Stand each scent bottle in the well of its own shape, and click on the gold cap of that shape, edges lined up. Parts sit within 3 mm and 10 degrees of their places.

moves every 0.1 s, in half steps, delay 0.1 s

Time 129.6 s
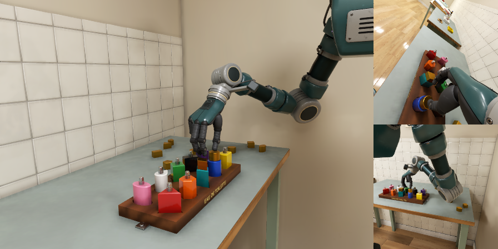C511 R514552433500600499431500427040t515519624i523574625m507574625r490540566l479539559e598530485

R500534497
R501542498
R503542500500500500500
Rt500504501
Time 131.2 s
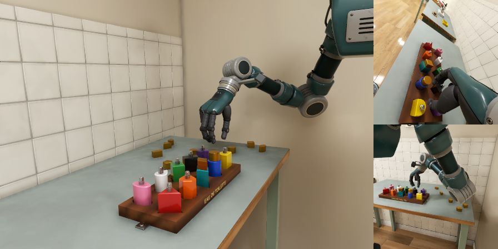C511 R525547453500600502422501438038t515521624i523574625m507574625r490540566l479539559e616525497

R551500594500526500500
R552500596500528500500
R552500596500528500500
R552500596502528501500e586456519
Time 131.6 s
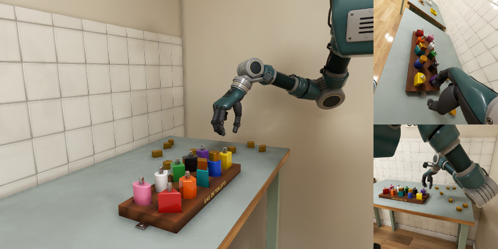C511 R534547472501600501412501452039t515520624i523574625m507574625r490540566l479539559e630519503

R552500596502530501500e582454513
R553498594500530500500e577448512
R552498596500528500500e570448508
R552500596500528500500
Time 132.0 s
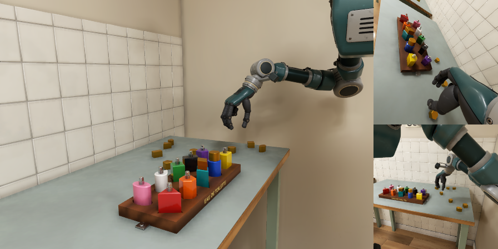C511 R545547493500600500404500472039t515520624i523574625m507574625r490540566l479539559e648509506

R551502594501528498500
R551510594501526498500
R550520591500524500500
R548540585500520500500
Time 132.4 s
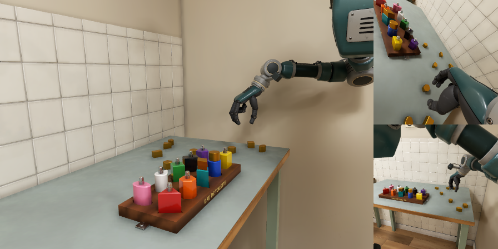C511 R556548514500600500400500492039t515520624i523574625m507574625r490540566l479539559e660500506

R542556574500518500500
R528568551502514501500
R515570529503510500500
R506554511501506498500
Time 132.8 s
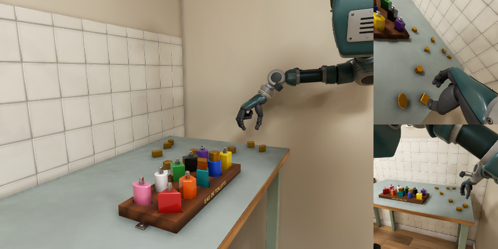C511 R564559530500600499400500505039t515520624i523574625m507574625r490540566l479539559e664501502

R502534501
R500516497
R500504497
hold
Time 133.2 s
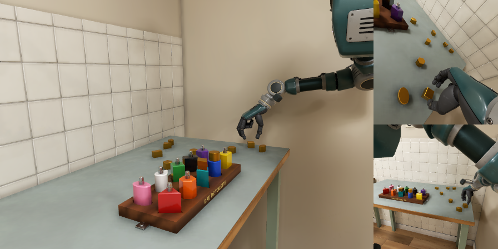C511 R565568531500600499400501508039t515520624i523574625m507574625r490540566l479539559e663504501

hold
R501520496
R501538496t500502500i500498500m500498500
R501540496t500508500i500493500m500492500
R500530497t500511500i500489500m500488500
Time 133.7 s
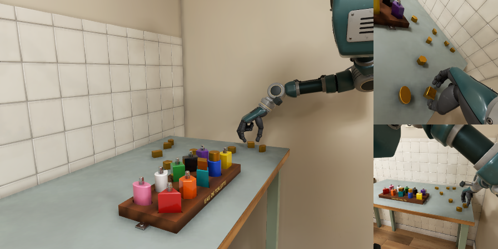C511 R565572531500600499400500508038t515520624i523574625m507574625r490540566l479539559e662506500

R501516496t500511500i500489500m500488500
Ri500489500
R503502497t500504498i500500499m499499498
Rt501511496i499499498m499498497r500500497l500501498
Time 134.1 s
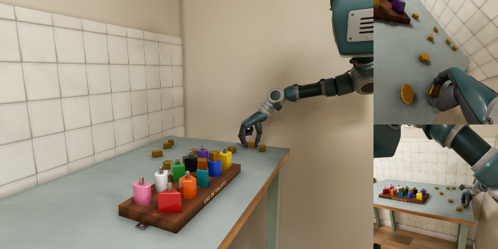C511 R565575531500600500400500508023t515526625i524564626m507564626r490540566l479539559e661507499

Rt502516495i499498498m499496497l501500497
R500500497t502514496i499495498r500500497l501500497
Ri499494499m500493498r500500497l501500498
Rr500500497l500500498
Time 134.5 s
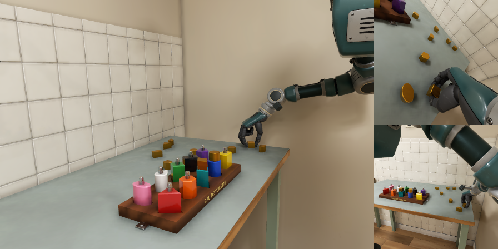C511 R565576531500600499400500508023t515528624i524566625m506566625r490540563l479539557e661507499

Rr500500497l500500498
hold
R500496497r500501497l500501498
R500476497e506496500
